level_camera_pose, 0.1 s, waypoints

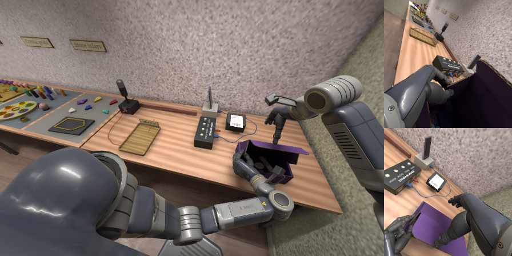R 314 361 354, -2 100 -7, 22 7 97, 96, tips 15 -11 123, 21 104 125, 4 106 125, -12 106 122, -28 104 102. L 240 510 348, 34 30 89, 94 -2 -35, 0, tips 16 -40 124, 24 -52 126, 6 -52 125, -10 -43 56, -22 -42 51. Base. Head 30 44. Camera 628, 0 70 72, 100 0 0
R578590339498600493522507597096t500500500i500500500m500500500r500500500l500500500 L560627337534530589594498465000t500500500i500500500m500500500r500500500l500500500 B500500500 E500500

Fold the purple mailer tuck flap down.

R578593340499600494522506597092t500508502i500497501m500498500r500497500l500497502 L560628337534529589594498465000t505465481i494520491m499510495l501501500
